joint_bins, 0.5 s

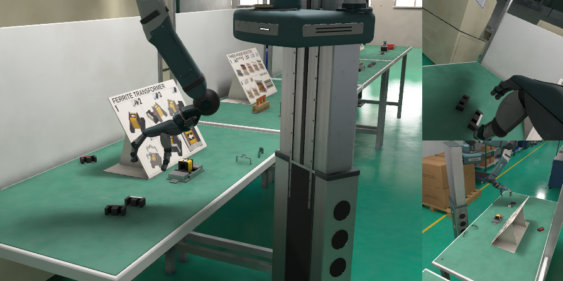R joints 28 90 122 -83 19, 378 -140 136, 32 5 -95, 72 -67 21, 76, tips 15 1 124, 21 92 126, 4 92 125. Torso joints 980. Base. Camera 853 1212 608, -43 -86 -28, -89 45 0

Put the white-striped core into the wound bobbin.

131 122 113 166 127 201 128 128 128 128 128 128 128 128 128 128 128 128 128
